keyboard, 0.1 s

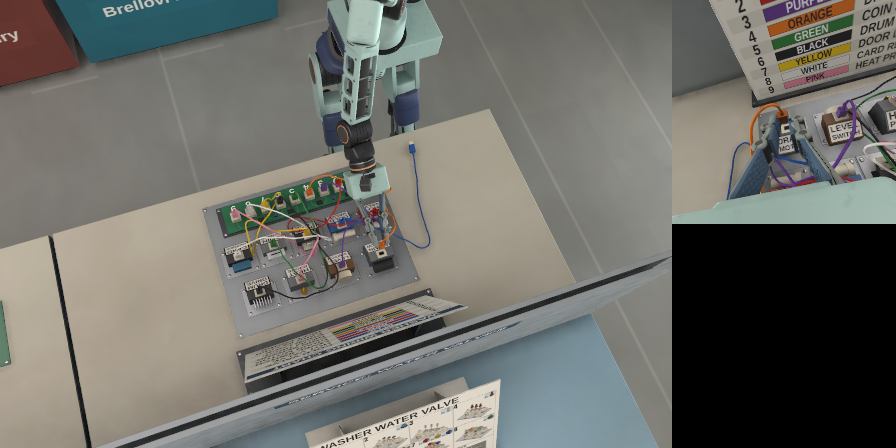R 159 1425 529, 26 63 -73, -94 1 -33, 15. Base. Camera 1550, 3 93 37, 100 -3 0

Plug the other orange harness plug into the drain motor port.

> f3 x15
